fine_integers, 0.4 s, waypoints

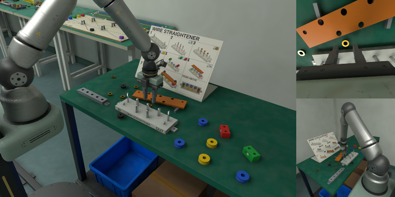R 474 -241 48, 0 0 -100, 1 -100 0, 38. Base. Camera -240 -802 627, 66 53 -54, 63 -78 1
47374,-24118,4774,-31413,-170,20,3773,0,0,0

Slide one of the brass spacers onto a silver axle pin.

47420,-24109,1404,-31417,-172,8,3773,1,22,0
